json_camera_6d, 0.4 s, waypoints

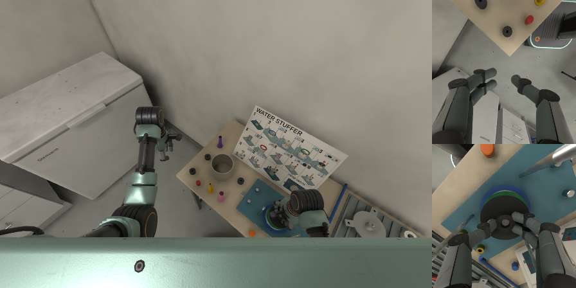R 271 298 722, 0 54 84, -26 -81 52, 23, tips 0 -20 145, 12 21 146, -12 20 146. L -211 40 761, 0 54 84, -1 84 -54, 24, tips 0 21 145, 12 -20 146, -12 -20 147. Base. Head 0 57. Camera 1654, 0 -54 -84
{"right": {"position": [0.271, 0.298, 0.722], "rotation": [-0.965, 0.221, -0.143, -0.263, -0.814, 0.517], "gripper": 0.023, "thumb": [0.000, -0.020, 0.145], "index": [0.012, 0.021, 0.146], "middle": [-0.012, 0.020, 0.146]}, "left": {"position": [-0.211, 0.040, 0.761], "rotation": [1.000, 0.005, -0.006, -0.007, 0.843, -0.538], "gripper": 0.024, "thumb": [0.000, 0.021, 0.145], "index": [0.012, -0.020, 0.146], "middle": [-0.012, -0.020, 0.147]}, "base": [0.000, 0.000, 0.000], "head": [0.001, 1.001]}

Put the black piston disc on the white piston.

{"right": {"position": [0.271, 0.304, 0.732], "rotation": [-0.965, 0.220, -0.143, -0.262, -0.815, 0.517], "gripper": 0.009, "thumb": [0.000, 0.001, 0.136], "index": [0.012, 0.003, 0.140], "middle": [-0.012, 0.004, 0.140]}, "left": {"position": [-0.211, 0.040, 0.760], "rotation": [1.000, 0.005, -0.006, -0.007, 0.843, -0.538], "gripper": 0.024, "thumb": [0.000, 0.020, 0.145], "index": [0.012, -0.020, 0.146], "middle": [-0.012, -0.020, 0.147]}, "base": [0.000, 0.000, 0.000], "head": [0.000, 1.001]}
